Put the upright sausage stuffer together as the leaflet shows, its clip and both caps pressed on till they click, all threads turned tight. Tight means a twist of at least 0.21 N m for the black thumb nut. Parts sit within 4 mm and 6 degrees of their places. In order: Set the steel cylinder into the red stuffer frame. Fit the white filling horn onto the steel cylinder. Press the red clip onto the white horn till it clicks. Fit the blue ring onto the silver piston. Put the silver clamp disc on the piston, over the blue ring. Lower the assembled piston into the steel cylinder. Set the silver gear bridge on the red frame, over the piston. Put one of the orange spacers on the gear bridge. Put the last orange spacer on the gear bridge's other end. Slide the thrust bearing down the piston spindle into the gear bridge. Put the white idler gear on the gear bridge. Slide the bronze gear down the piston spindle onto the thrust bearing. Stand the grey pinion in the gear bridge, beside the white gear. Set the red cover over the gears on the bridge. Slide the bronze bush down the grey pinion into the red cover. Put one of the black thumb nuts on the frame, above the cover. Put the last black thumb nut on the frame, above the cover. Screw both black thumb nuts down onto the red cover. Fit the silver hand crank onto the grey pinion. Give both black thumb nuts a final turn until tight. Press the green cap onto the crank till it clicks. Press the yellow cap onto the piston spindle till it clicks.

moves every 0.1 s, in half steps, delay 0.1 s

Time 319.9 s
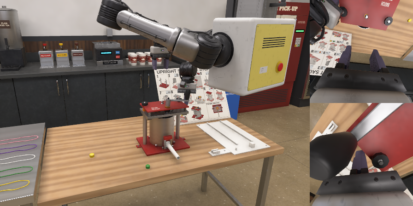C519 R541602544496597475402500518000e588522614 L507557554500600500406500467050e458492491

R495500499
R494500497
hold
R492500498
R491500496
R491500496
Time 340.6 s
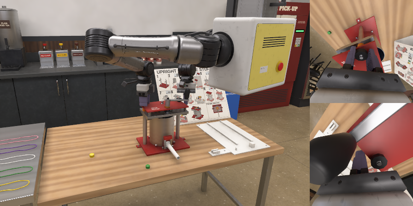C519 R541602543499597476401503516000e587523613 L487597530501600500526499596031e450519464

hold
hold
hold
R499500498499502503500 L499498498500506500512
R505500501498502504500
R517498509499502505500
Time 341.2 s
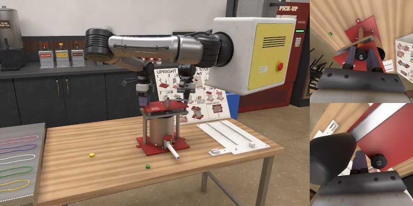C519 R541602543498597475401502517000e587523614 L487597530501600500529499596031e450519464

R526496517499500505500
R536492525500492504500 L499500498
R539488535504482502540 L500500500
R536480541506464503540 L500490500
R526474540509446504540e524454509 L500476500
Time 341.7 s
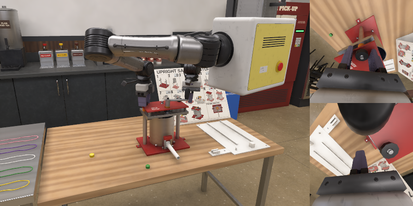C519 R548600549495597475401498511000e596520619 L487597530501600500531499595043e450519464

R510470533510432506540 L500462500500496500500
R495472524510426506540 L498454501
R481474511509424504533 L499458498500496500500
R469476499511426503500 L499470498500496500500
R458480488507434500500 L500486500
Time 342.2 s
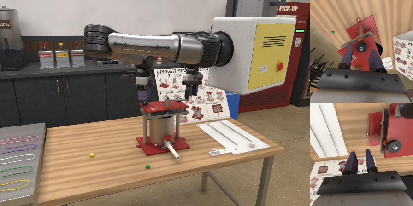C519 R550593556503599483412495453028e597511619 L487588530501600501529499596043e450515461

R451484480504438500500 L500494500
R450488474504442500500e443494462
R450492471504444500500e441496458 L500500500e501494502
R454500469503450498500e442506457
R460510468501458497500e450514462
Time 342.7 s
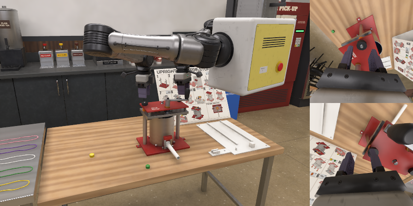C519 R537589550510599493455499411043e580509608 L487586530501600501528499596043e450514461

R474520476501470497500
R487524487500484500500
R496528498
R500526500
R500520500
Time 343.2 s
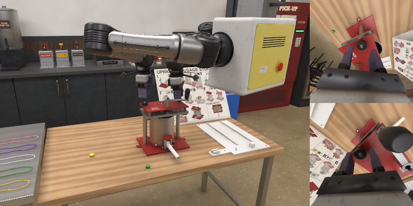C519 R532595546513599496472499404043e575514603 L487586530501600501528499596043e450514461

R500512500500500500460
R500506500500500500460
R500502500500500500460
R500500500500500500460
R499498498500500500467
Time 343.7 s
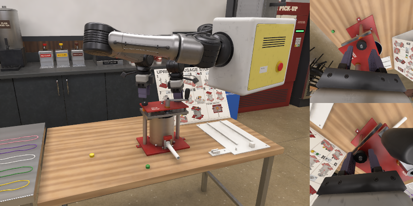C519 R532597546513599496472500404031e574516603 L487586530501600501528499596043e450514461

hold
R498498497500502500500
R498498497500508500500
R498498497500518500500
R498498497500528500500
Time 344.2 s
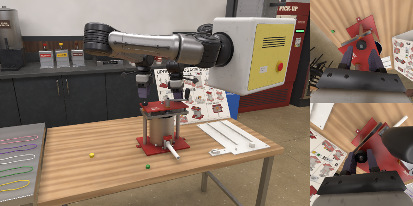C519 R532597546513599495466500406030e575516604 L487586530501600501528499596043e450514461

R498498497500536500500
R498498497500540500500
R498498497500542500500
R498498497500542500500e504492502
R498498497500542500500
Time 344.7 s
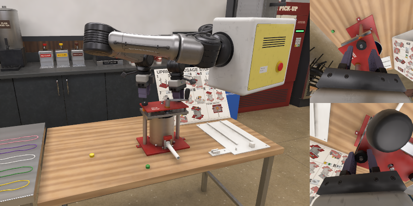C519 R532597546511599491440500420030e576516605 L487586530501600501528499596043e450514461

R498498497500534500500
R498498497500526500500
hold
hold
hold
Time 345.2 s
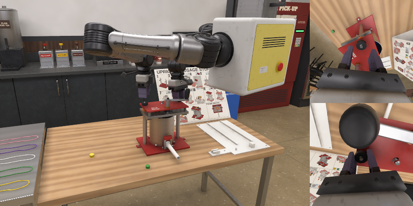C519 R532597546509599490424500435030e577515606 L487586530501600501528499596043e450514461

hold
hold
L497500499
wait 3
R498498497498512501500
R498498497498522501500
R498498497498526501500 L499498498
R498498497498526501500
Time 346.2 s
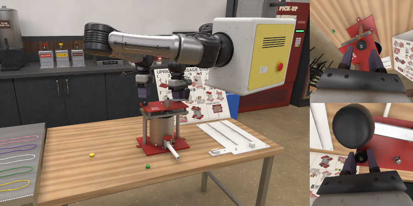C519 R532597546508599489420500440030e577515606 L487586530501600501528499596043e450514461

R498498497498526501500
R498498497500524500500
R498498497500516500500
hold
hold
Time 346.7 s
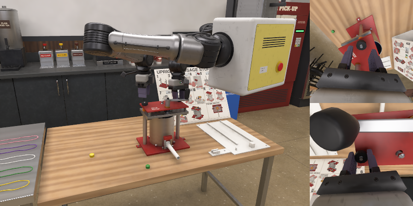C519 R532597546506599488411500454030e578515607 L487586530501600501528499596043e450514461

R498498497498510501500
R498498497498514501500
R498498497498520501500e499494498
R498498497498524501500
R498498497498526501500
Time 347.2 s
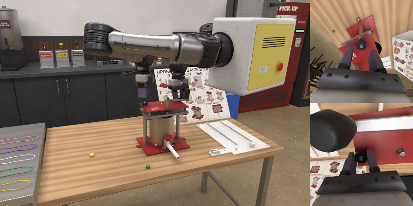C519 R532597546505599487408500462030e578514607 L487586530501600501528499596043e450513461

R498498497498526501500
R498498497500522500500 L499500498
R498498497500516500500
R499500498500500500500
hold
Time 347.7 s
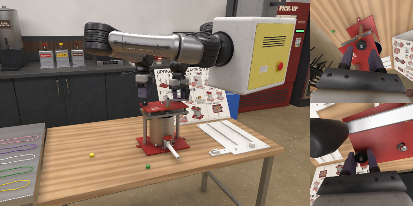C519 R532597546503599487403500474031e578514607 L487586530501600501528499596043e450514461

hold
hold
hold
R499500498500506500500
R499500498500512500500
R499500498500516500500
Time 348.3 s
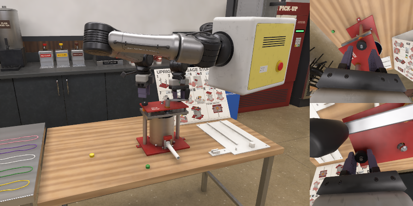C519 R532597546503599487404500474031e579514607 L487586530501600501528499596043e450514461

R499500498498518501500
hold
R500500500500510500500
hold
hold
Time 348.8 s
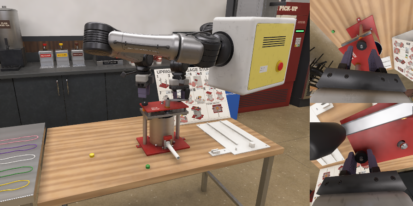C519 R532597546502599487402500480031e579514607 L487586530501600501528499596043e450514461

R498500501500506500511
hold
hold
hold
hold
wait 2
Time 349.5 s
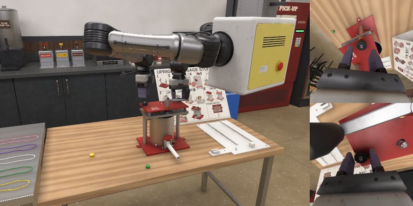C519 R532597546502599487402500482042e579514607 L487586530501600501528499596043e450514461

hold
R500492500 L493502488499498503492
R500480500 L481504472499494505500
R499466498 L466510446497488511500
R499456498500498500500 L455518427496482516500
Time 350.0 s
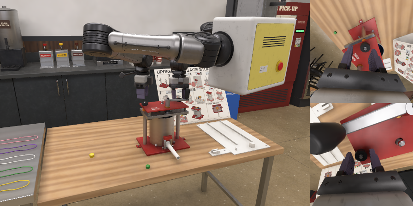C519 R532594546502599487402500482042e579513607 L484586526498600500525500597042e450514458

R500460500 L457536416493480520500e512536418
R500474500 L466554415493480520500e515544426
R500488500e503494501 L478570415494478522500e518548436
R502496499e499492498 L485578416497478523500e517544446
L489582418497478523500e518540455
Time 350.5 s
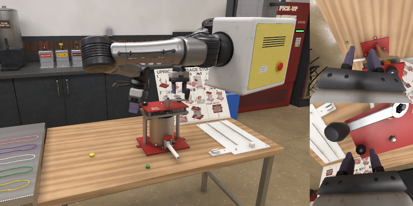C519 R532587546502599487402500481042e581508608 L475602502479597493503508600035e455526435

R500500500 L491582422497480523500
L503582431499480522500
L520582444501482521500e498538513
L540586458500484519500e495560538
L556590469501484518500e494578557
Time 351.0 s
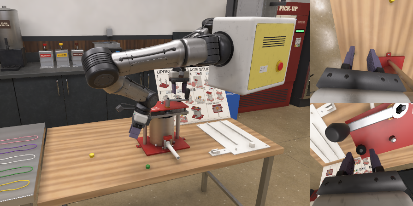C519 R532587546502599487402500481042e581507608 L478624485462592486484508598035e456537435

L565588476502482522500e498594575
L562582480503478528500
L549560485504480526500
L532538491504486519500
L513518495502492511500
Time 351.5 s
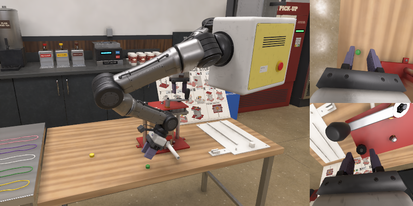C519 R532587546502599487402500481042e581507608 L492642480447583482468500595035e458559452

hold
hold
hold
L499506498
L496516498499500498500
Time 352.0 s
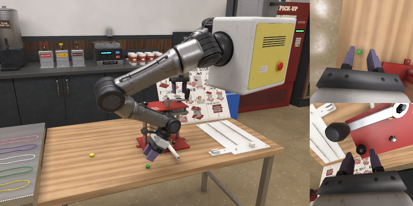C519 R532587546502599487402500481042e581507608 L492643480446582481466500594035e459561453

L494528497
L492536495
L492534495
L492526495500500500491
L495516499
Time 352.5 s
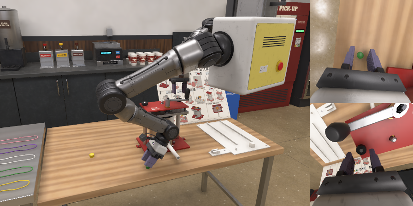C519 R532587546502599487402500481042e581507608 L490650479446582480466500594035e460563453

L497510499
L500506500
hold
hold
L500500500500500500483
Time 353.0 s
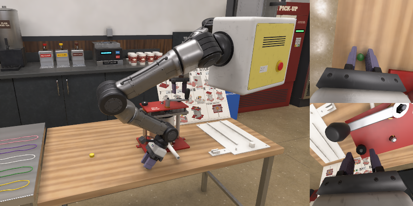C519 R532587546502599487402500481042e581507608 L490653479446582480466500594026e460564454

hold
hold
hold
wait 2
R513496511 L500494500
R530490524503500501500 L500486500
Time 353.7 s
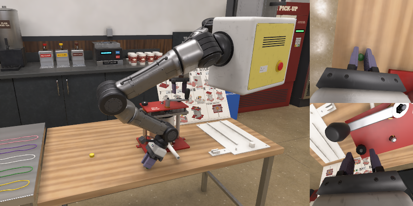C519 R532587546502599487402500481042e581507608 L490652479446582480466500594017e460564454

R560488546508500502500 L504468502
R581488563513500502500 L500450504502498499500e488470488
R596498573514500501500 L480434505503494498500
R593508571513500502500e584474536 L452426505502490496500
R570510552510500501500 L427420501502486496500
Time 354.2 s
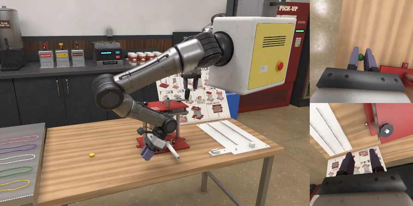C519 R551585561500600496402500481042e596501616 L487640480448583480464499593017e458557450

R544506535507500500500 L411416499505482497500
R519504517 L407416499505482497500
L408418501504482495500
L418420507506478494500
R500500500 L436422514506472494500
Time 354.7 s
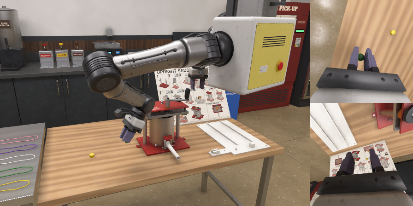C519 R559587567500600500402500481042e606499620 L465619480455586476449498586017e458536430

L482428532508460493500
L529434550507446491500
L565440566506434490500
L581442571504428491500e467504587
L588444571499426491500e469502597
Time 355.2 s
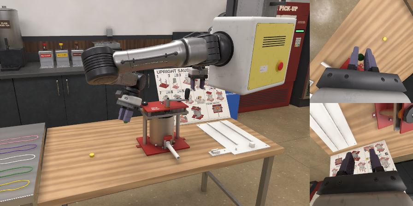C519 R559586567500600500402500481042e606499620 L470599493479591464413499549017e455531436

L588444571496426493500
L590446570491426493500
L592446569488426495500
L595448567484428496500e490496601
L600450567482432497500e495498598
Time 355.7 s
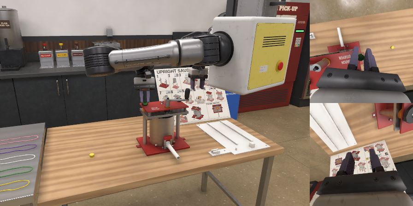C519 R559587567500600500402500481042e606499620 L491585510507589454400503491017e451532456

L597458561483442498500e502498598
L593468555483454498500
L571480537487470498500
L547490521495484499500
L521500508
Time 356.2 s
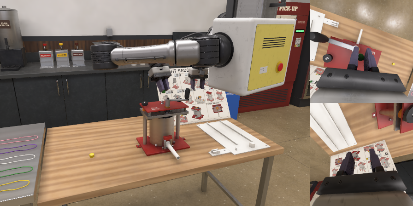C519 R559586567500600500402500481042e606499620 L513576523528582450412501452017e451531480

L508502502
hold
hold
hold
L500500500498500501500
L502502499
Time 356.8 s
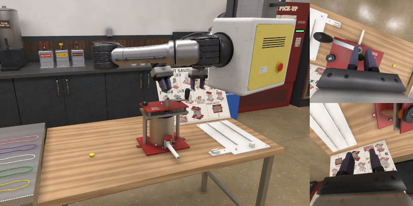C519 R559587567500600500402500481042e606499620 L515576523529582450413501451017e451532482

L504506495
L507514489
L510522485
L510524485501500502500
L507522491
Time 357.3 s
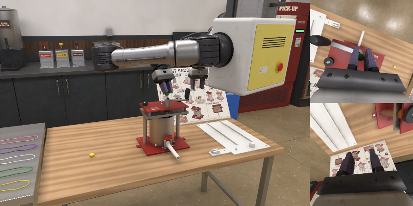C519 R559587567500600500402500481042e606499620 L517580521528582450413500451017e451534482

L502520496
L500518500
L497518499
L499518498
L497512499
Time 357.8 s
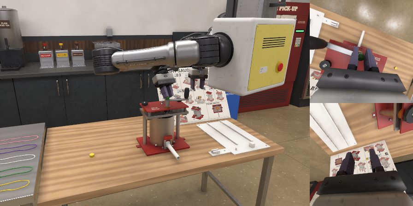C519 R559587567500600500402500481042e606499620 L517584520528582450413500451017e452536481

L497512499
hold
hold
L500500500500500500500
hold
hold
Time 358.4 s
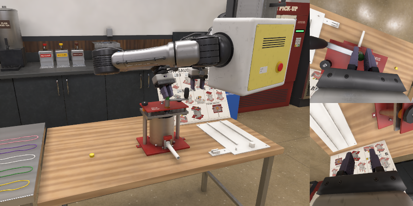C519 R559587567500600500402500481042e606499620 L517584521529582450413501451017e452536481

hold
L500500500500500500510
L500500500500500500508
hold
hold
hold
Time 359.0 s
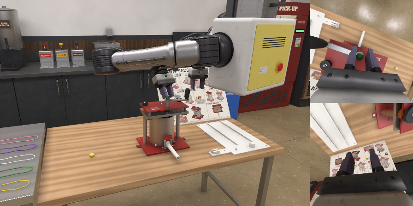C519 R559586567500600500402500481042e606499620 L517584521529582450413500451025e452536481

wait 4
L501500502501498502500
hold
hold
hold
L499494498
L496484500498500501513
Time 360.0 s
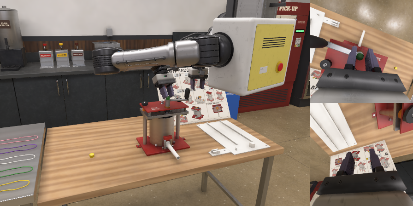C519 R559586567500600500402500481042e606499620 L517584521528582451413500450025e452536481

L481468504499496503500
L461460513500492507500
L429470521502484515500
L401488528503476521500
L382506525504470523500
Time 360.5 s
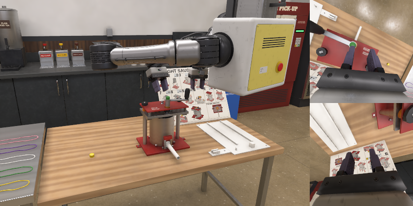C519 R559586567500600500402500481042e606499620 L503577525526585454420492441038e450530475

L376518522505466525500
L375530513505464525500
L376540503505464525500e500498456
L384554492508464525500e501504455
L394568486510462524500e502508457
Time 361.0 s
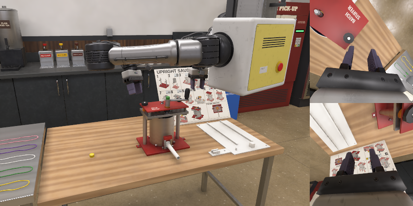C519 R559586567500600500402500481042e606499620 L474584528520591465443482420038e450529465

L403582478510458524500
L410590474511458523500
L416596468511458523500
L419598464512458521500
L423600460513458518500
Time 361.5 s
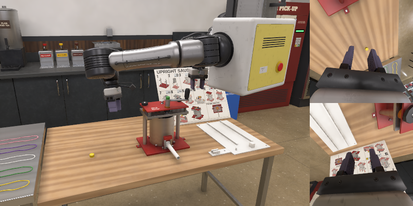C519 R559586567500600500402500481042e606499620 L447608520511598481484483403038e451535453

L428600457512460516500
L431602455512462516500
L433602453513464513500e508526486
L435600452514464512500e506526494
L441592456513466511500
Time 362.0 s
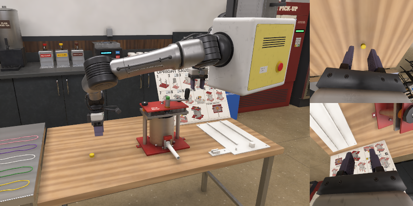C519 R559586567500600500402500481042e606499620 L431632509504600492517492402038e453541449

L456570465510474508500
L472546480508482505500
L486522492
hold
hold
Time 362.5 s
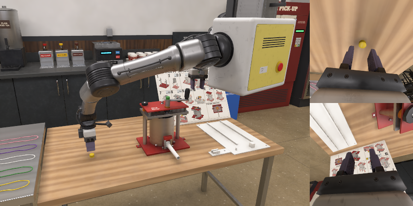C519 R559586567500600500402500481042e606499620 L422645503500600499534499406038e454546449

hold
L502508499
L503518501
L504530500
L506538499501500502500
L505538497
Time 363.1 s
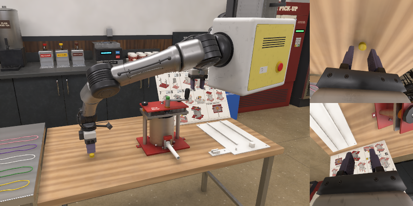C519 R559586567500600500402500481042e606499620 L423648503500600500534500406038e454548450

L503532498500500500491
L500520500
L500510500
L500504500
hold
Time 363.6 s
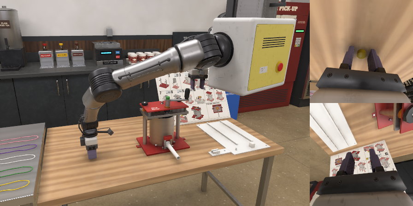C519 R559586567500600500402500481042e606499620 L423655503500600500534500406031e455553453

hold
L500500500500500500481
hold
hold
hold
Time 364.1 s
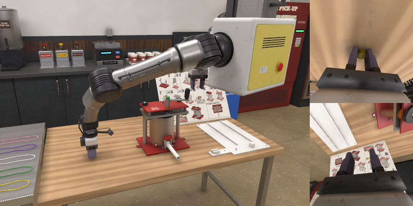C519 R559586567500600500402500481042e606499620 L423655503500600500534500406022e455553453

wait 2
L500496500
L500488500
L501470502
L504450502502504499500
L517430509502510499500
